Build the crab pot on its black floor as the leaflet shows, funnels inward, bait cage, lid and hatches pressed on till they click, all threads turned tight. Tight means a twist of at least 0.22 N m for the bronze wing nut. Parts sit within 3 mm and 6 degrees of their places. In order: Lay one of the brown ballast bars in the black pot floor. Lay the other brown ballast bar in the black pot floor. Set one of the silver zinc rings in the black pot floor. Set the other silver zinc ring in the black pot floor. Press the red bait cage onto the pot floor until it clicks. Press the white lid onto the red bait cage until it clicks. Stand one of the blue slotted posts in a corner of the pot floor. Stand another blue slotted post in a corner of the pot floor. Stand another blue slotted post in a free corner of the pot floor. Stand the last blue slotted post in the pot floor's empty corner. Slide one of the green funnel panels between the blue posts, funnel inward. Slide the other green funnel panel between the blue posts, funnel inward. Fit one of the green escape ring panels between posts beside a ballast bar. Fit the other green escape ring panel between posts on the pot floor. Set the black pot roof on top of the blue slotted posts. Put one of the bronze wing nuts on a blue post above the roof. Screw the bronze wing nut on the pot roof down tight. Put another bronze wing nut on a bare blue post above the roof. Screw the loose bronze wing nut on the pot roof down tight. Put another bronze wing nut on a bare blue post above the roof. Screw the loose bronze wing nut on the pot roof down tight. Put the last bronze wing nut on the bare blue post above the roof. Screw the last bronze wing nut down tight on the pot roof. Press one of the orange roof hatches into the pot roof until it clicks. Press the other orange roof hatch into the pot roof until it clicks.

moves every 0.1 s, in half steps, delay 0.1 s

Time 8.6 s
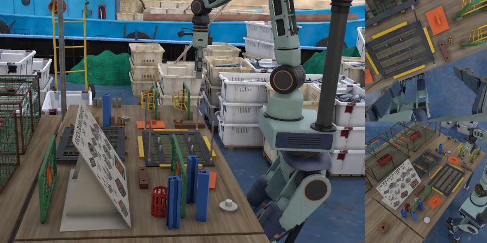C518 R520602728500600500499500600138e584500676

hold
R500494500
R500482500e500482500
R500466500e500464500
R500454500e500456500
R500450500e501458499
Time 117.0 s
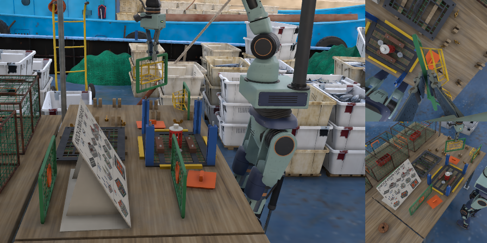C518 R471587745502600501421500561008e552485736

R524482381500540500500
R530492381499536499500
R534498382497534500500
R539504384499532501500
R541504387500530500500
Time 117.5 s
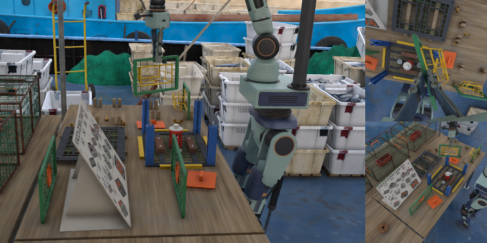C518 R479584710501600501450500586008e559482724

R546508385499526499500
R547510386499524499500
R549510391500522500500
R550508389499520501500
R550508386499518501500
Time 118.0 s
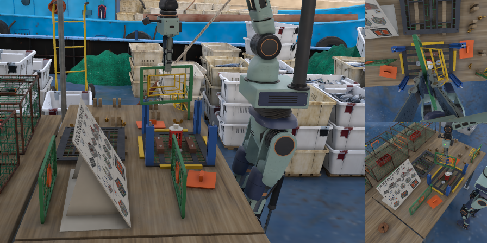C518 R491586679501600501471499596009e561482717

R549508391499518501500
R544506398497516500500
R539504412497514500500
R529504433497512500500
R518502456499508501500
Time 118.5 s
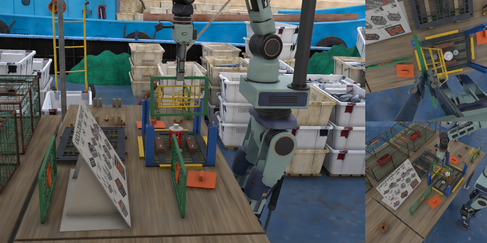C518 R502588654501600501484499599009e559483710

R508500477
hold
hold
hold
R501512501
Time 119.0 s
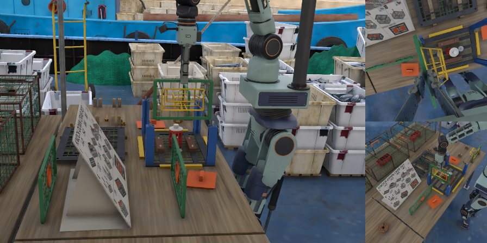C518 R505588647500600500488500599009e558484708

R501524501
R501528501501500501500
R501522501
R501518501
R500518500
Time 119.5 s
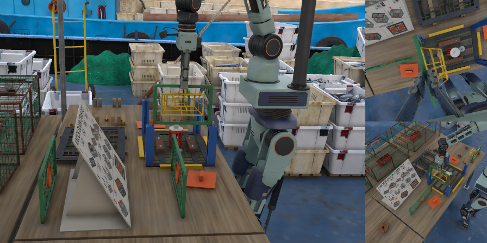C518 R505594648499600501488499599009e557485707

R500522500
R500530500
R500546500
R500560500
R500570500
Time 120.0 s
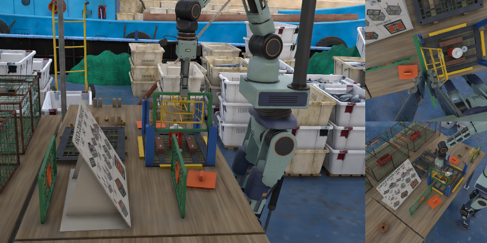C518 R505602648499600501488499599009e554486705

R500570500
R501570501
R501570501
R500560500
R500548500
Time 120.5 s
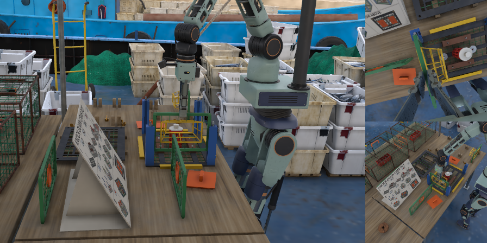C518 R505621648499600501488499599009e546492699

R500536500
R500530500
R500524500
R500518500
R501510501
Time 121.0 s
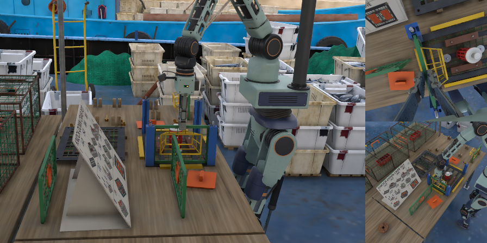C518 R505632648499600501488499599009e541497695

hold
hold
R501508501500500500512
hold
hold
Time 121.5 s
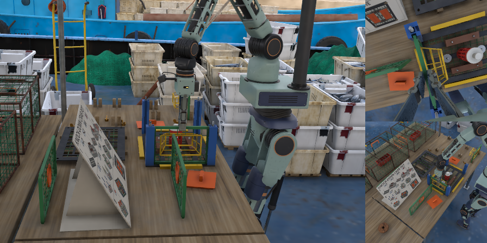C518 R505633648500600501488499599012e541497695

hold
R500488500
R500468500
R499458521500504500500
R495460559500510500500
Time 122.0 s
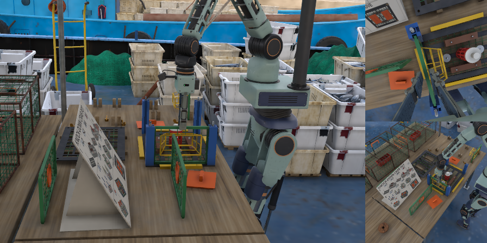C518 R505629648499600500488499599021e542496696

R491466592500514500507
R491470609500518500500
R494476615500522500500
R495480616501524499500
R494484617501524499500
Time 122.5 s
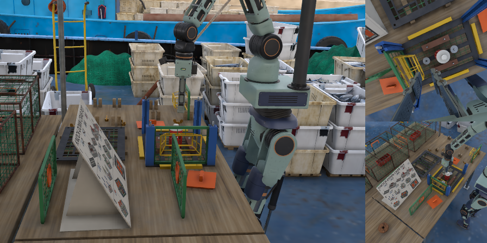C518 R503620678499600500507500600028e552485712

R494488620501526499500
R497494617501528499500
R498498619501530499500
R501502619500532500500
R501504619500536500500
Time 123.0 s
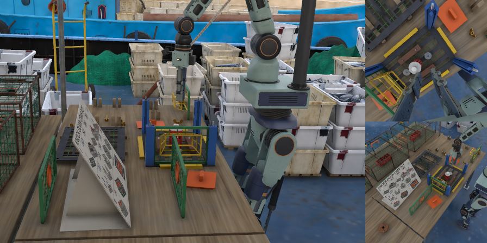C518 R503619707500600500530501595028e558482721

R502508617501538499500
R504512619501538499500
R507516619503540500500
R509518619503544500500
R509516619501546499500e483510540
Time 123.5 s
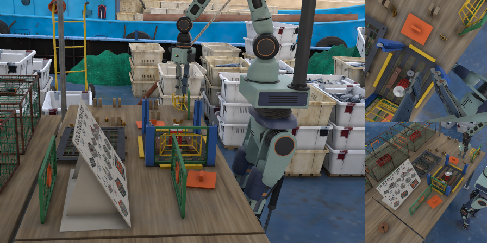C518 R504622739500600499562501578028e559482729

R508514617501544499500e483510543
R508510617503544500500
R511506617503544500500
R511500617501542499500
R508494620501538499500
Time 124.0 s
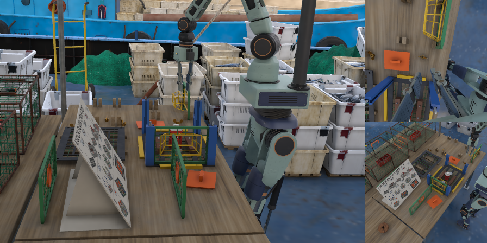C518 R507624770500600499589500546028e554485740

R508492620501534501500
R511490617501530501500
R511490612503526500500
R507492602501520499500
R505496581501514499500
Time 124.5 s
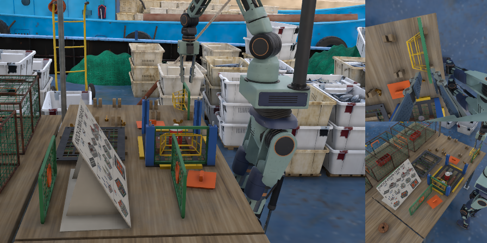C518 R510622802501600499598500519028e550490752

R506500559503510500500
R505500532501506501500
R502498513
R500500503
hold
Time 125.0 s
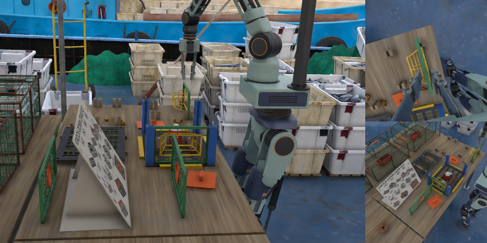C518 R511622813500600499599500512028e548493759

hold
hold
R497518500501500499500
R496536499500500497500
R496548499500500497500
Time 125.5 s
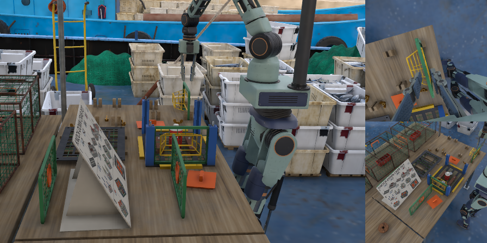C518 R511624813501600500599499512028e547494759

R499550501
R501542499
R501530499500500500472
R500516500
R499508501
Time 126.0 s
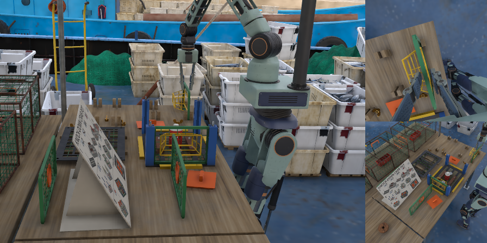C518 R511635813502600500599498512021e541500763

hold
hold
hold
hold
R500478500
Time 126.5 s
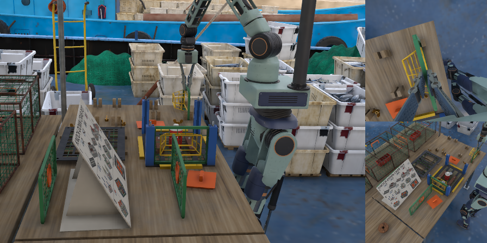C518 R511635813502600500599498512008e541500764

R500456500
R500434500501494501500
R499424501500484500500
R497430506500458500500
R494444511500432500500
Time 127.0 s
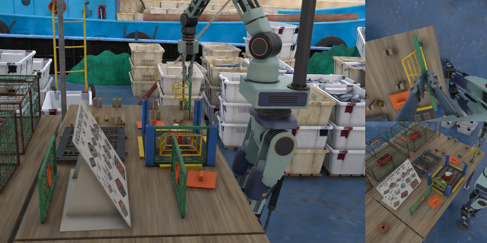C518 R510621813502600500598498520009e547494759

R494452514497422500500
R494450517497422500500
R493442521499422501500
R493436521500422503500
R492432523500422503500
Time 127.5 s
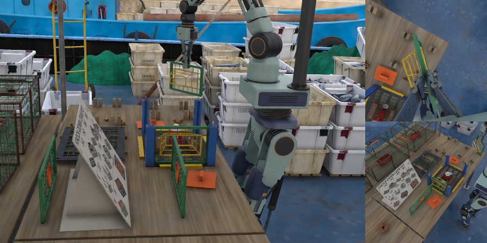C518 R509605818501600500553500585008e556490759

R493430524500424500500
R492430526500428500500
R492436523500438500500
R493450518501452501500
R496468513500468500500
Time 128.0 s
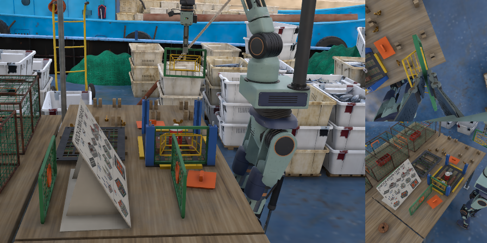C518 R507588824501600500499500600008e559489760

R499484507500484500500
hold
hold
hold
hold
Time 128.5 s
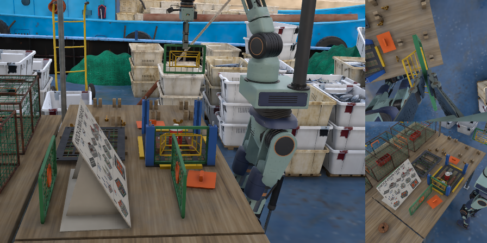C518 R506585825501600500488500599008e560489761

hold
B500501500
B501503500
B502507500
B503511500
B503515500
B504518500
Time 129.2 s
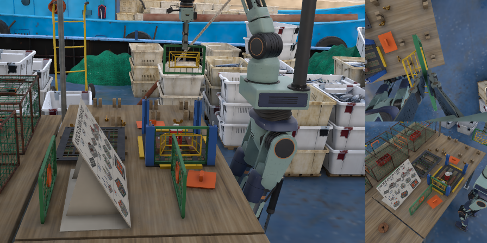C518 R506586822501600500488500599008e560489758

B505521500
B507524500
B507527500
B508529500
B508531500
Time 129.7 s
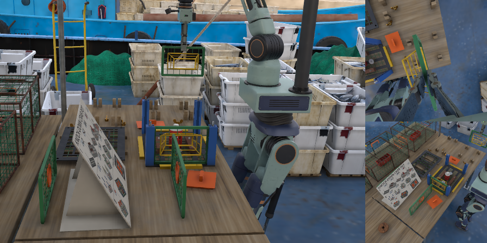C518 R504585807501600500488500599008e558489743

B509533500
B509535500
B509537500
B510538500
B510539500
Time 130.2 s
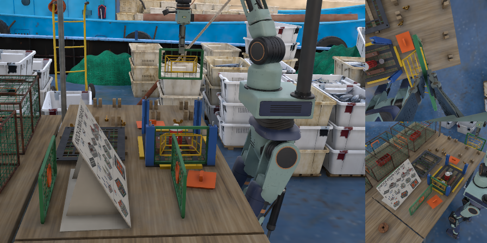C518 R502585787501600500488500599008e555489723

B510539500
B510538500
B510538500
B510538500
B509537500
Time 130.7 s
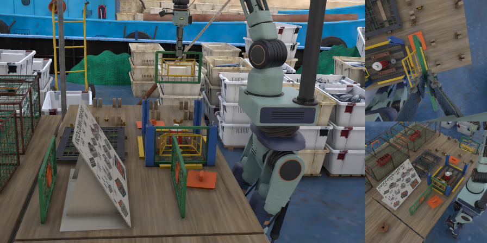C518 R499586768501600500488500599008e553489705

B509536500
B509534500
B508531500
B507529500
B507527500
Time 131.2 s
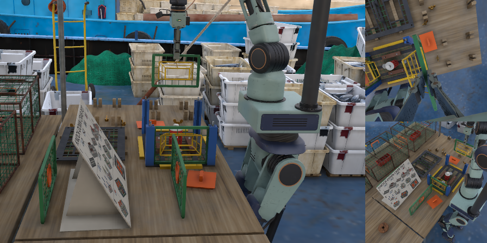C518 R496585747501600500488500599008e550489683

B507524500
B506521500
B504518500
B503515500
B503511500
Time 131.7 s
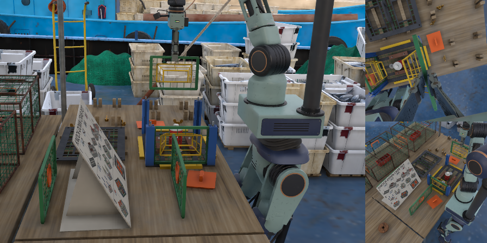C518 R495585737501600500488500599008e549489673

B502507500
hold
hold
hold
hold
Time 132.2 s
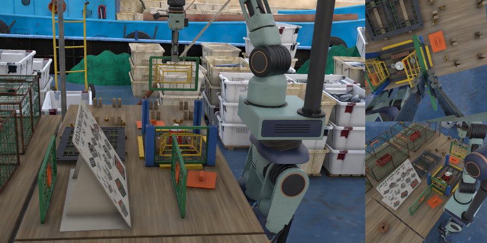C518 R495585734501600500488500599008e548489670

hold
R497512497
R496528496
R496536496
R499534499
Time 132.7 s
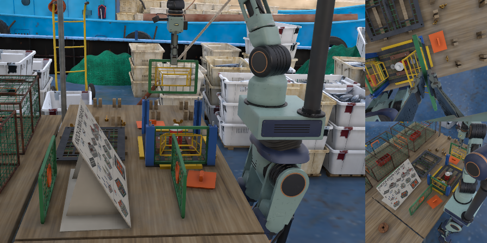C518 R494590734501600500488500599008e548490670

R500530500
R500524500
R500518500
R500518500
R501522501
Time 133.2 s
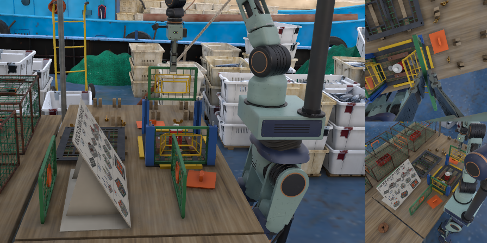C518 R494597734501600500488500599008e546491672

R500530500
R500546500
R501562499
R500568500
R500570500
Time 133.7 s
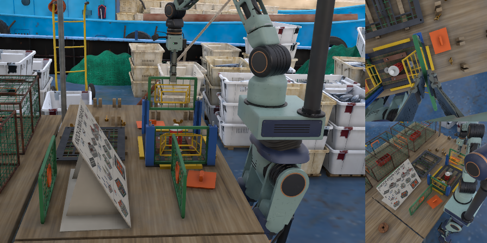C518 R494609734501600500488500599008e544494675

R500572500
R500570500
R501560499
R501546499
R500536500
